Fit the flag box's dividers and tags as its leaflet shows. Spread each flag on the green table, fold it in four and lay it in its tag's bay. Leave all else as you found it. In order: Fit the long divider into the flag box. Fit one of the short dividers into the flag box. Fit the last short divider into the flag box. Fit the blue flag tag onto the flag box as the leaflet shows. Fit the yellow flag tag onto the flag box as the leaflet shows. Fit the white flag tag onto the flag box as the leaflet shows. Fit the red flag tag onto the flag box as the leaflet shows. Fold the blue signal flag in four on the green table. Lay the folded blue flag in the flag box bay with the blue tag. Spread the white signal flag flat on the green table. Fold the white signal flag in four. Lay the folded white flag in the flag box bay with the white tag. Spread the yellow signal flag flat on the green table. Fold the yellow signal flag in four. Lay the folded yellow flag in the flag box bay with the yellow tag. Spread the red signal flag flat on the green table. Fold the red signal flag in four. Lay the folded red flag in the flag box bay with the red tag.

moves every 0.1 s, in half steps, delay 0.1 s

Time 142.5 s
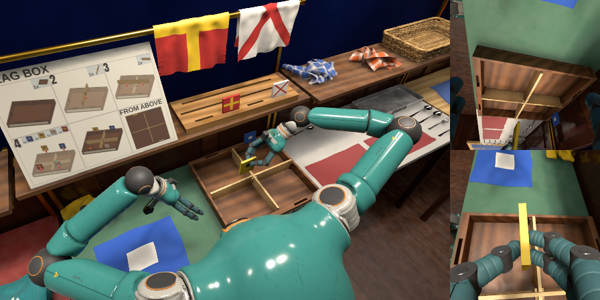C545 R526697428435573477451484586002t500490645i512509646m488508646e630640413 L471693383536587535434497575126t500575645i512426647m488426647e397677322

R465562533502502499500
R465564533
R469556531
R472552528
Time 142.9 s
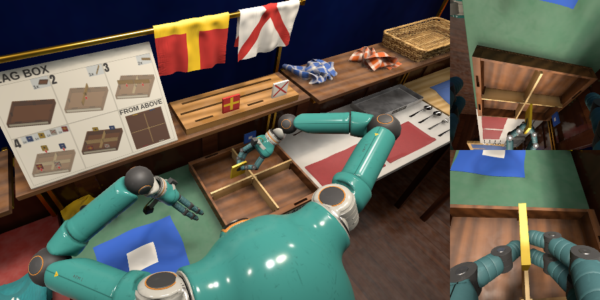C545 R519710435435573477452484586002t500490644i512509646m488508646e622646421 L471693383536586535434497575126t500575645i512426647m488426647e397677323

R476542522
R483530517
R491516510
hold
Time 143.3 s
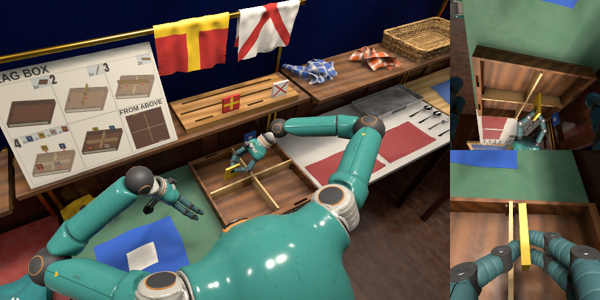C545 R514718440435573478452484586002t500490644i512509646m488508646e617651425 L471693384536586535434497575126t500575645i512426647m488426647e397677323

hold
hold
hold
hold
Re504512499
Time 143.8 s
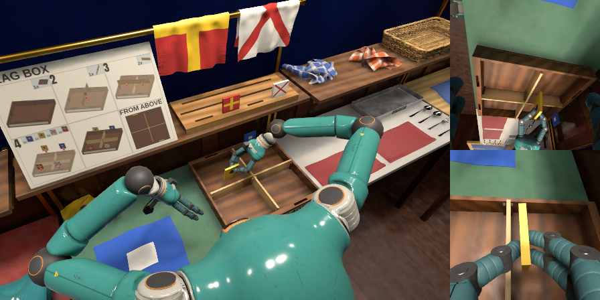C545 R514719440435573478452483586002t500490644i512509646m488508646e617651425 L471693384536586535434497575126t500575645i512426647m488426647e397677323

Re507526497
Re509536496
Re509538496
Re507540497
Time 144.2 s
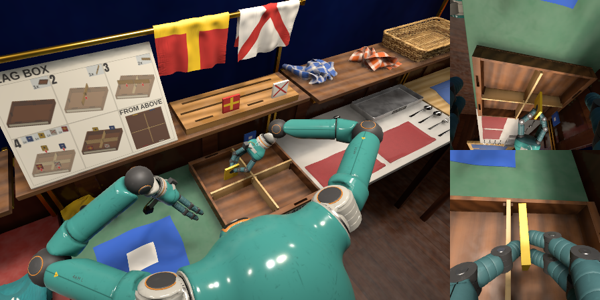C545 R514719440435573478452483586002t500490644i512509646m488508646e619658424 L471693384536586535434497575126t500575645i512426647m488426647e397677322

Re507542495
R499500498e506544493
Re504544494
Re502550493
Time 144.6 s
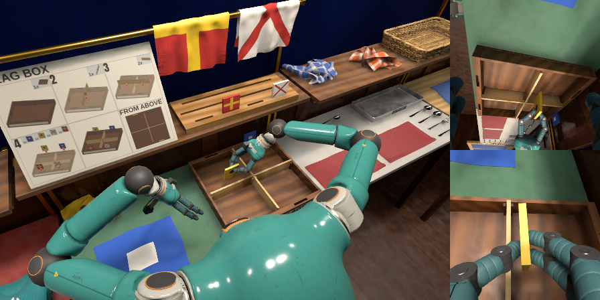C545 R514718440435573478452483586002t500490644i512509646m488508646e620667423 L471693384536586535434497575126t500575645i512426647m488426647e397677322

R500500500500498500500e499554492
R500498500e496554491
Re495560491
Re491562488
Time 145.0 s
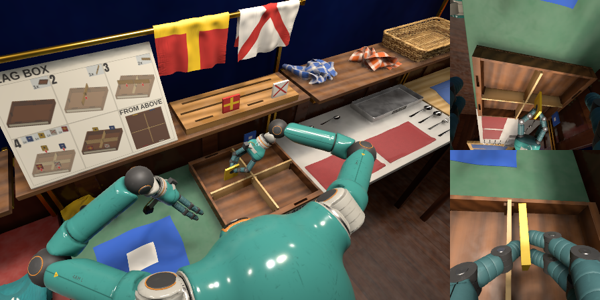C545 R514719440435573478452483586002t500490644i512509646m488508646e620679421 L471693384536586535434497575126t500575645i512426647m488426647e397677322

Re487564488
R500498500e483562485
Re487544490
Rt500524486i500479489
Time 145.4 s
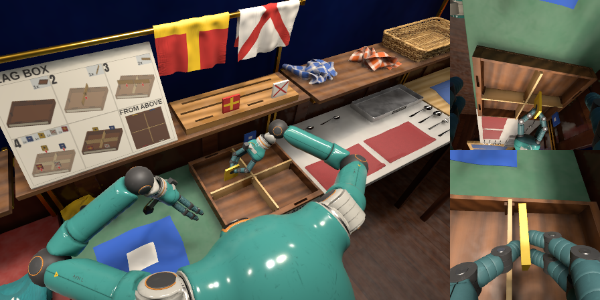C545 R514718440435573478452483586002t500490644i512509646m488508646e617691419 L471693384536586535434497575126t500575645i512426647m488426647e397677322

hold
hold
R493502509497500499500
R487506522495500498500
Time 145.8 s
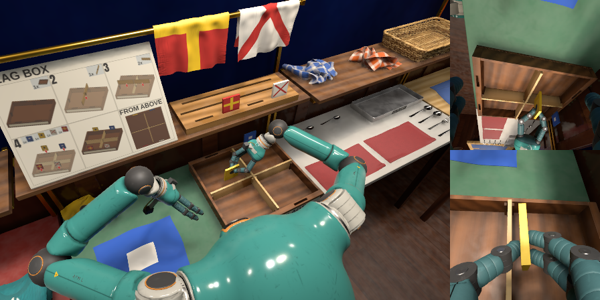C545 R513719441436573477452484586002t500490645i512509646m488508646e616691419 L471693383536586535434497575126t500575645i512426647m488426647e397677322

R481510533495500498500
R477512539495500498500
R474512542494500496500
R472512545494500496500
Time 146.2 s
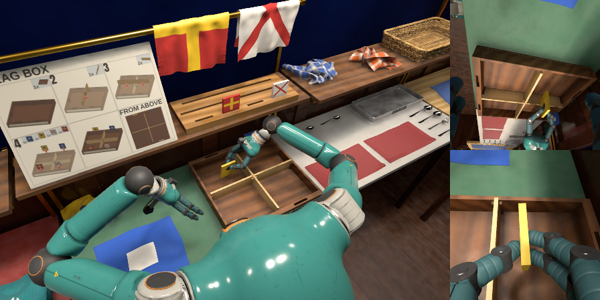C545 R509721448437573474451489587002t500490645i512509646m488508646e607692423 L471693384536587535434497575126t500575645i512426647m488426647e397677322

R473506547495500498500
R474504549497502497500
R474502549497502497500
R473500547497500497500
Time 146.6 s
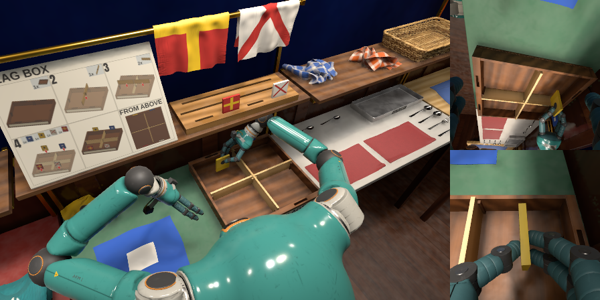C545 R503722459439574471451493587002t500490645i512509646m488508646e595691428 L471693384536587535434497575126t500575645i512426647m488426647e397677322

R473500547497500497500
R474502549497500497500
R474502549497500497500
R473500547497502497500
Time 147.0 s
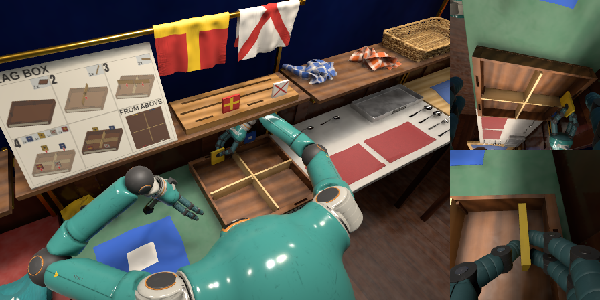C545 R497723469440574468450497587002t500490645i512509646m488508646e581687432 L471693384536587535434497575126t500575645i512426647m488426647e397677322

R474500544497502499500
R477500541497500499500
R483502532
R488500524499502498500
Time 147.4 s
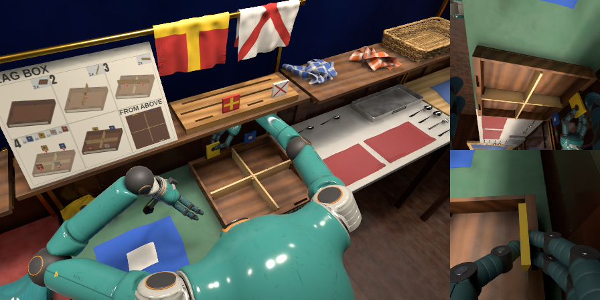C545 R492723477441574467450500587002t500490645i512509646m488508646e566680433 L471693384536587535434497575126t500575645i512426647m488426647e397677322

R494502513499502498500
hold
R501500502
hold
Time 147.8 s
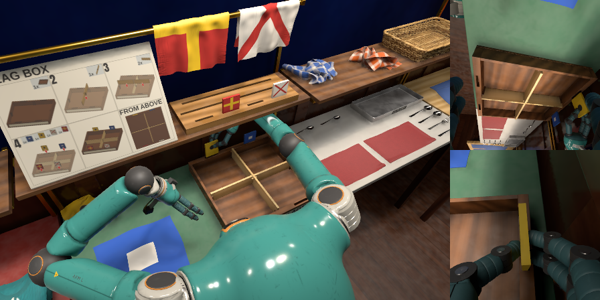C545 R492723479442574467451501587002t500490645i512509646m488508646e563678433 L471693384536586535434497575126t500575645i512426647m488426647e397677322

hold
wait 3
R499502498501500502500
R499502498503502501500
R500502500503502501500
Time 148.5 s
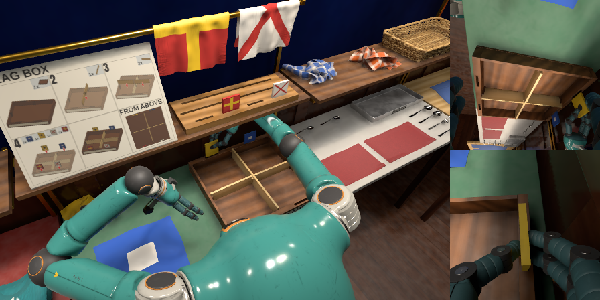C545 R491723479441574468451499587002t500490645i512509646m488508646e564680433 L471693384536586535434497575126t500575645i512426647m488426647e397677322

R500502500501502504500
R499502498501500504500
R499502498503500501500
R500502500
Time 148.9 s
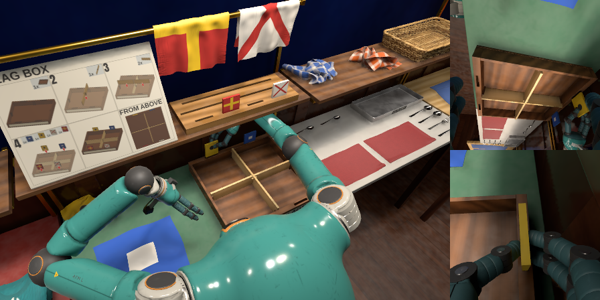C545 R491723479439573469452497588002t500490645i512509646m488508646e567681433 L471693384536586535434497575126t500575645i512426647m488426647e397677322

R500506500501502502500
R500508500
R502510499500500500500
R500508500
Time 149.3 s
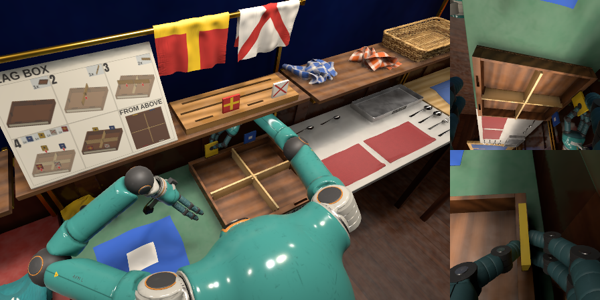C545 R492725479439573470453496588002t500490645i512509646m488508646e567682433 L471693384536586535434497575126t500575645i512426647m488426647e397677322

R499510498
R498510501
R500510500
R500508500
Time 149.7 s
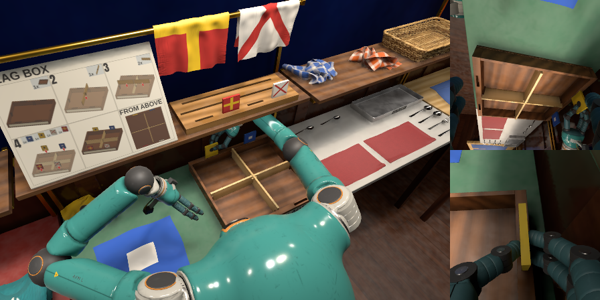C545 R491727479439573470453497588002t500490645i512509646m488508646e567683433 L471693384536586535434497575126t500575645i512426647m488426647e397677322

R500508500
R500508500
R500510500
R500510500
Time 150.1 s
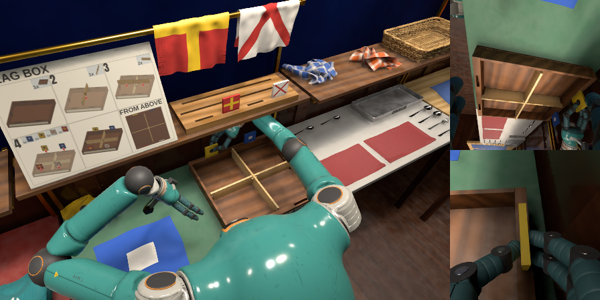C545 R491729478439573470452497588002t500490645i512509646m488508646e566684432 L471693384536586535434497575126t500575645i512426647m488426647e397677322

R500510500
R500508500
R500508500
R500510500
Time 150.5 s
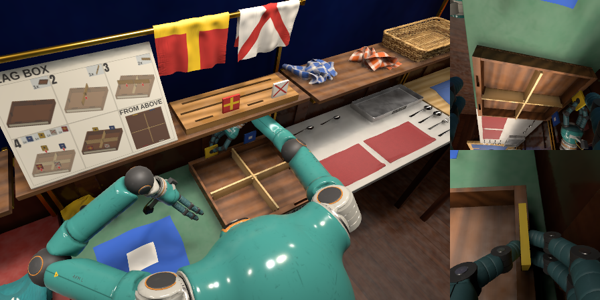C545 R491730479439573470453496588002t500490644i512509646m488508646e566684432 L471693383536586535434497575126t500575645i512426647m488426647e397677322

R502512499
R500500500500500500500
hold
hold
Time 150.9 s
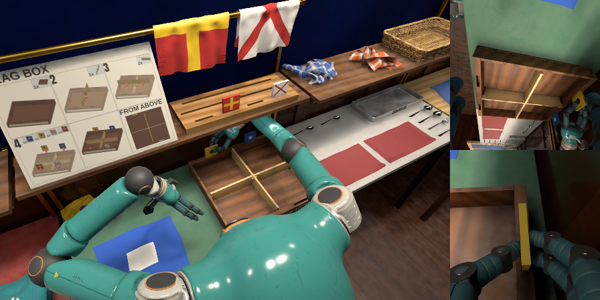C545 R491730479438573470453496588002t500490644i512509646m488508646e566684432 L471693384536586535434497575126t500575645i512426647m488426647e397677322

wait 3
R500502500t500521489i500480490m500480490
Rt500510496i500491496m500491496
Rt500499500i500501500m500501500
Rt500499500i500502500m500502500
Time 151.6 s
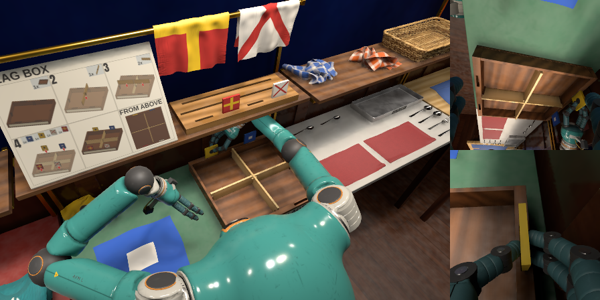C545 R491730479438573470453496588003t500489645i512509646m488509646e566684432 L471693383536586535434497575126t500575645i512426647m488426647e397677322

Rt500498500i500503500m500503500
Rt500497500i500503500m500503500
Rt500490500i500509500m500510500
Rt500492500
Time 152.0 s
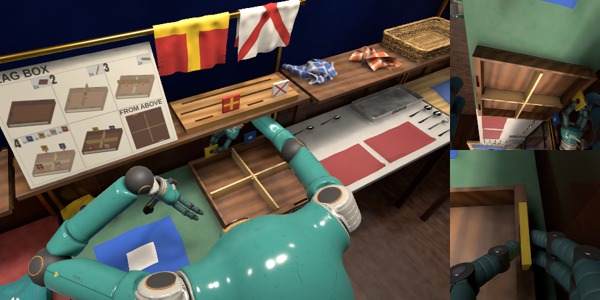C545 R491730479439573470453496588010t500486645i512513646m488512647e566684432 L471693384536586535434497575126t500575645i512426647m488426647e397677322

hold
Ri500503500
hold
hold
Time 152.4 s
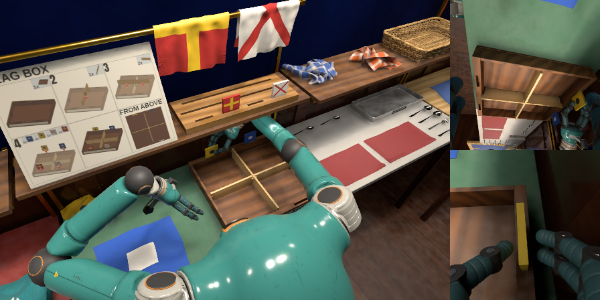C545 R491730479439573470453496588025t500479645i512520646m488521647e566684432 L471693384536586535434497575126t500575645i512426647m488426647e397677322

hold
hold
R516492507t500496500i500503500m500503500
R532484516
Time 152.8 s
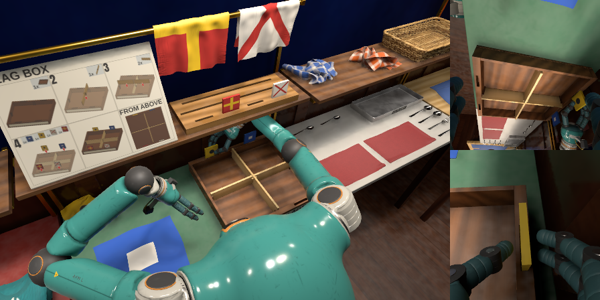C545 R491730479439573470452496588025t500478645i512521646m488521647e566684432 L471693384536586535434497575126t500575645i512426647m488426647e397677322

R545476523i500503500
R550476519
R550480496502500499500
R546490465504498499500
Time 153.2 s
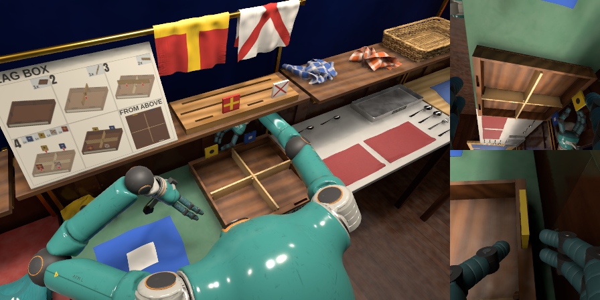C545 R502725482439573471453496588032t500475645i512524646m488524647e574683433 L471693384536586535434497575126t500575645i512426647m488426647e397677322

R546496446
R544498436503498501500
R542498432505498502500
R542494430508496503500e593514468
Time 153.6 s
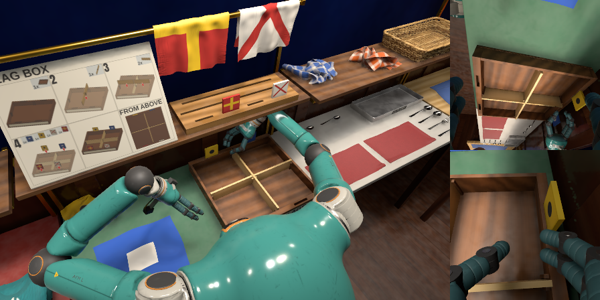C545 R511724471439574472452493587032t500475645i512524646m488524647e596691428 L471693384536586535434497575126t500575645i512426647m488426647e397677322

R542492430508498503500e592506466
R542490430508498505500e588504462
R542494430509498507500
R541486435511498506500
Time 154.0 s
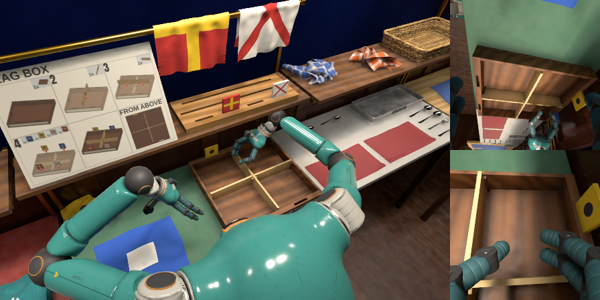C545 R520723456437574477452486586032t500475645i512524646m488524647e615691420 L471693384536586535434497575126t500575645i512426647m488426647e397677322

R540478442
R537460451503500501500
R535446463501500497500
R533438470498500494500
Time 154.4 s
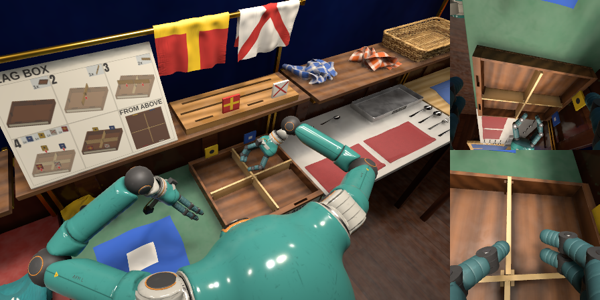C545 R529716445435574481452480586032t500475645i512524646m488524647e628686413 L471693384536586535434497575126t500575645i512426647m488426647e397677322

R532434473497500493500
R532434473498500494500
R533434474498500494500
R533434474496500495500
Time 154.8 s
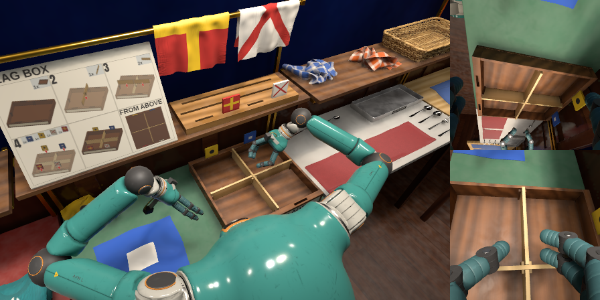C545 R536702439439577481452483586032t500475645i512524646m488524647e634675411 L471693384536586535434497575126t500575645i512426647m488426647e397677322

R531430481498500494500
R530430488498500494500
R526428496500500494500
R525426503500500494500
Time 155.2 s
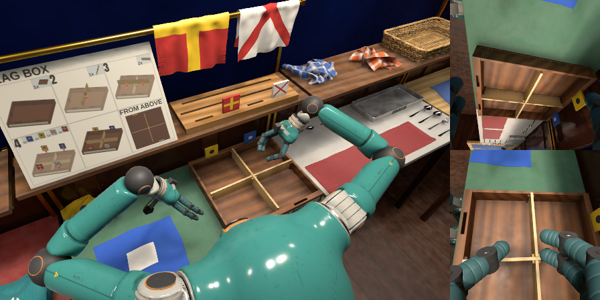C545 R543687435442579480452487586032t500475645i512524646m488524647e636665410 L471693383536586535434497575126t500575645i512426647m488426647e397677322

R524424506500500494500
R524424506500502494500
R526424505
R526426505500502496500
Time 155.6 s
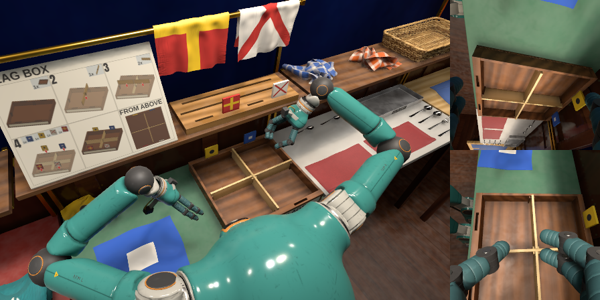C545 R548671437446582481452488587032t500475645i512524646m488524647e636655411 L471693384536586535434497575126t500575645i512426647m488426647e397677322

R524426508500500494500
R523426510500500494500
R519430523499500496500
R517434534
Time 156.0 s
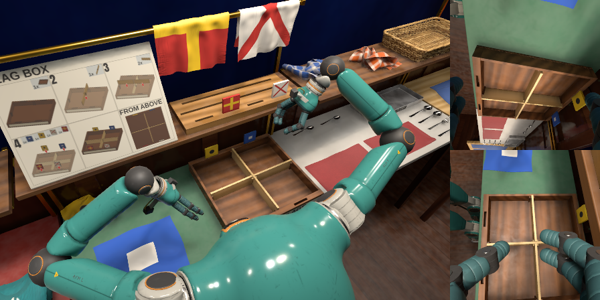C545 R554655439449584481452490587032t500475645i512524646m488524647e632646413 L471693383536586535434497575126t500575645i512426647m488426647e397677322

R515438544497500499500
R514438546e457476532
R511444541497500499500e463466521
R511450534e469460514
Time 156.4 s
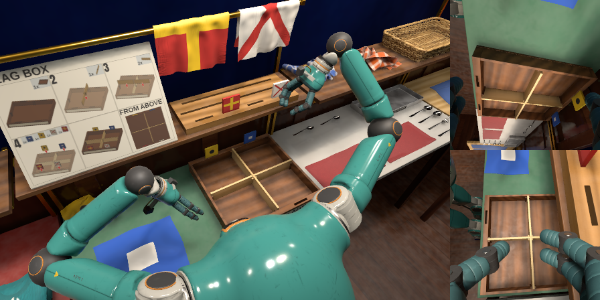C545 R557641448449584479452493587032t500475645i512524646m488524647e623642420 L471693384536587535434497575126t500575645i512426647m488426647e397677323

R510456531e477450502 Le502498499
R509466533499500498500e483446494 Le500500500
R507474536e484446491 Le500502500
R506478536497502499500e479448491
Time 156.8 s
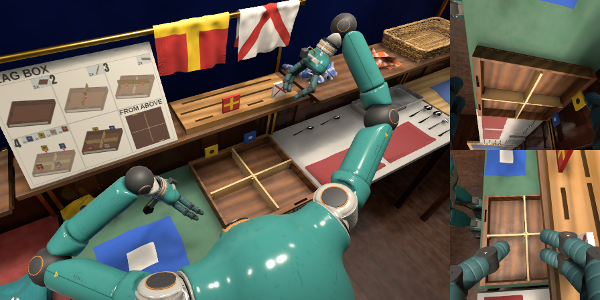C545 R559633455451584478452495587032t500475645i512524646m488524647e618631419 L471693384536587535434497575126t500575645i512426647m488426647e397677322

R506486538e475450497
R505496541497502499500e471454498
R504500543497500499500e463456499
R506500543497500497500e456458498
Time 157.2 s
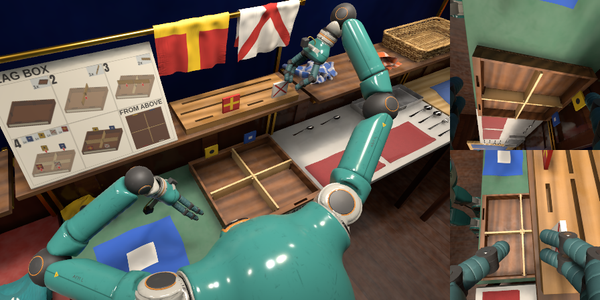C545 R560630463451584476452497588032t500475645i512524646m488524647e612621419 L471693384536586535434497575126t500575645i512426647m488426647e397677322

R502504533e460464501
R500504523499502498500e470472501
R501506519e473478502
R498508518497500499500e465476503
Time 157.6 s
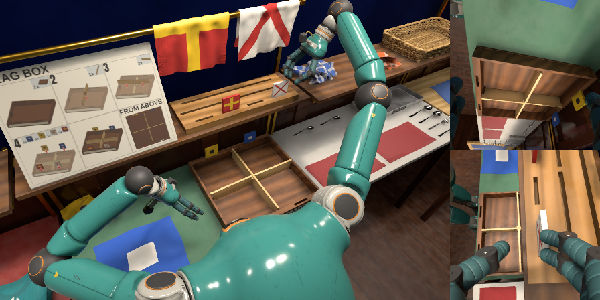C545 R561630470452584475452499588032t500475645i512524646m488524647e604614419 L471693384536586535434497575126t500575645i512426647m488426647e397677322

R496512517495500498500e456476502
R499502520499502498500e451472500
R499498520504502499500e458482501
R492508518
